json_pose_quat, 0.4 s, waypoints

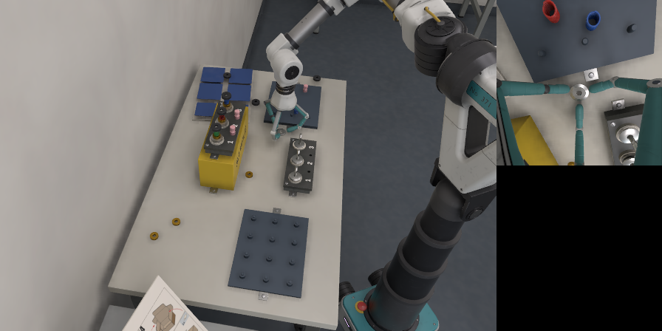R 228 -550 -16, 0 0 -100, -27 96 0, 39, tips 0 -26 168, 22 13 168, -22 13 168. Base. Camera 743 461 1063, -25 -63 -74, -94 35 2
{"arm": {"position": [0.228, -0.550, -0.016], "rotation": [0.000, 0.137, -0.991, -0.001], "gripper": 0.039, "thumb": [0.000, -0.026, 0.168], "index": [0.022, 0.013, 0.168], "middle": [-0.022, 0.013, 0.168]}, "base": [0.000, 0.000, 0.000]}

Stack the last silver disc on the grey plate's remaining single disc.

{"arm": {"position": [0.228, -0.551, -0.021], "rotation": [-0.001, 0.137, -0.991, 0.001], "gripper": 0.037, "thumb": [0.000, -0.024, 0.168], "index": [0.020, 0.012, 0.168], "middle": [-0.020, 0.012, 0.168]}, "base": [0.000, -0.001, 0.001]}
